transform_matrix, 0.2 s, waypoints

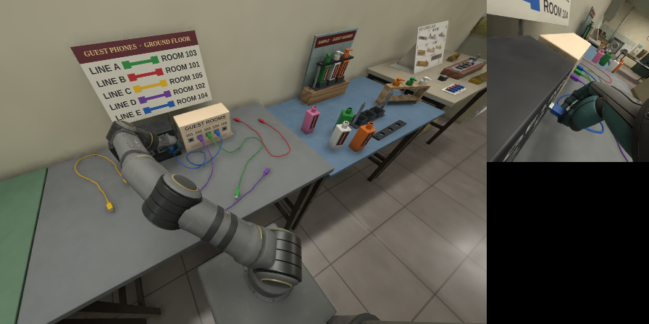R 592 120 69, 30 -1 -95, -2 -100 0, 7, tips 11 30 104, 18 51 105, 1 48 104. Base. Camera 6 121 579, 57 -32 -75, -49 -87 0
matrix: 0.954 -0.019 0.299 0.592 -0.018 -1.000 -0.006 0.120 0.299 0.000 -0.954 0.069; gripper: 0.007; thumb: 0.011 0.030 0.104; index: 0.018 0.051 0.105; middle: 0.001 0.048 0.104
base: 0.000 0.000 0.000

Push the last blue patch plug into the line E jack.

matrix: 0.953 -0.015 0.301 0.606 -0.014 -1.000 -0.003 0.120 0.301 -0.001 -0.954 0.069; gripper: 0.000; thumb: 0.018 0.068 0.080; index: 0.017 0.024 0.090; middle: 0.004 0.036 0.098
